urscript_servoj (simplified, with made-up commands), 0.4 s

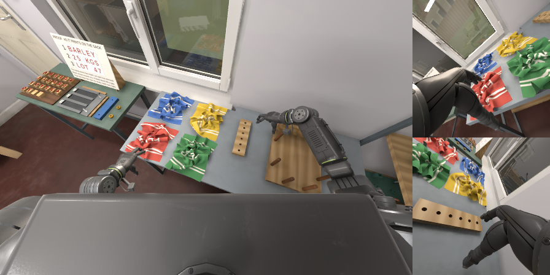R joints 14 42 -16 85 67 -60 -42, 507 -312 148, 0 0 -100, 72 69 0, 81, tips 12 -11 103, 20 87 105, 5 90 105, -8 33 55, -18 33 50. L joints -44 17 18 132 35 -43 -14, 307 297 167, 21 -3 -98, -97 13 -21, 81, tips 13 11 103, 20 -89 104, 5 -90 105, -8 -33 56, -18 -33 50. Torso joints 850. Base. Head 0 62. Camera 116 -1 761, 47 0 -88, 0 -100 0
right: servoj([0.2472, 0.7317, -0.2811, 1.4760, 1.1759, -1.0475, -0.7362])
right: rq_move(0)
right: set_thumb([0.012, -0.011, 0.103])
right: set_index([0.020, 0.087, 0.105])
right: set_middle([0.005, 0.090, 0.105])
right: set_ring([-0.008, 0.033, 0.055])
right: set_little([-0.018, 0.033, 0.050])
left: servoj([-0.7714, 0.2911, 0.3171, 2.3028, 0.6122, -0.7442, -0.2493])
left: rq_move(0)
left: set_thumb([0.013, 0.011, 0.103])
left: set_index([0.020, -0.089, 0.104])
left: set_middle([0.005, -0.090, 0.105])
left: set_ring([-0.008, -0.033, 0.056])
left: set_little([-0.018, -0.033, 0.050])
set_torso([0.850])
set_base([0.000, 0.000, 0.0000])
set_head([0.0006, 1.0806])

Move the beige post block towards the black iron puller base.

right: servoj([0.4005, 0.6372, -0.4173, 1.3761, 1.2464, -1.1745, -1.0037])
right: set_thumb([0.013, -0.010, 0.103])
right: set_index([0.020, 0.089, 0.104])
right: set_middle([0.005, 0.089, 0.105])
right: set_ring([-0.008, 0.033, 0.056])
left: servoj([-0.7714, 0.2915, 0.3171, 2.3024, 0.6130, -0.7438, -0.2495])
left: set_thumb([0.013, 0.010, 0.103])
left: set_index([0.019, -0.089, 0.104])
left: set_middle([0.006, -0.090, 0.105])
set_base([0.000, 0.000, 0.0002])
